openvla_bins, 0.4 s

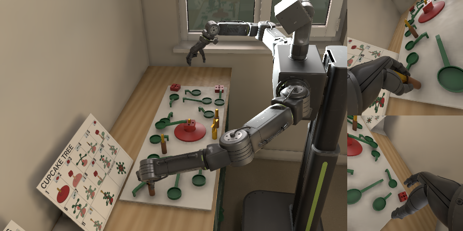R 130 -300 1770, 8 82 57, -97 19 -13, 72, tips 12 -3 105, 20 81 105, 6 81 105, -8 33 55, -18 33 50. L -90 270 1235, 6 81 58, 35 53 -77, 17, tips 13 -22 104, 20 -52 105, 5 -52 105, -9 -36 47, -18 -35 43. Base. Camera 991, -8 -82 -57

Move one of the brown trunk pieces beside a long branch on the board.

128 128 128 128 128 128 228 128 128 128 128 128 128 128 128 128 128 128 128 128 128 128 128 131 129 128 128 128 6 128 128 128 128 128 128 128 128 128 128 128 128 128 128 128 128 128 128
